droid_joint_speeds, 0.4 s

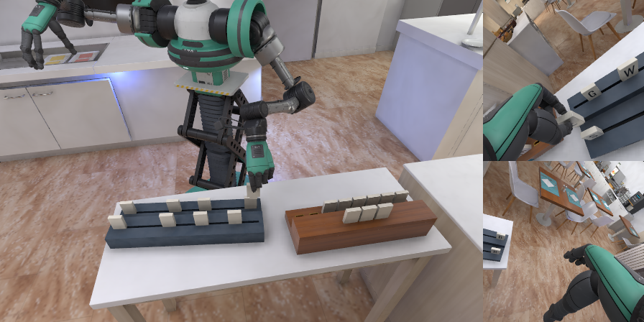R joints 109 62 -74 113 -99 92 -130, 462 -220 466, 0 0 -100, 100 0 0, 96, tips 15 -12 123, 21 106 124, 4 106 125, -13 107 122, -28 104 102. L joints -2 39 6 119 18 -82 40, 445 387 141, 2 1 -100, -88 -47 -2, 1, tips 15 -34 124, 17 -56 125, 6 -44 66, -10 -41 58, -21 -41 53. Torso joints 339. Base. Camera 985 608 731, -69 -33 -64, -40 92 -4

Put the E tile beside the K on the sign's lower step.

[0.00, 0.00, 0.00, 0.00, 0.00, 0.00, 0.00, 0.00, 0.000, 0.000, 0.000, 0.000, 0.000, 0.000, 0.000, 0.000, 0.000, 0.000, 0.000, 0.000, 0.000, 0.000, 0.000, -0.43, 0.05, 0.61, -0.25, 0.31, 0.42, -0.33, 1.00, 0.002, -0.001, 0.001, 0.000, 0.000, 0.000, 0.000, -0.003, -0.003, -0.002, -0.002, -0.001, -0.001, -0.003, -0.002, 0.000, 0.000, 0.000, 0.000]
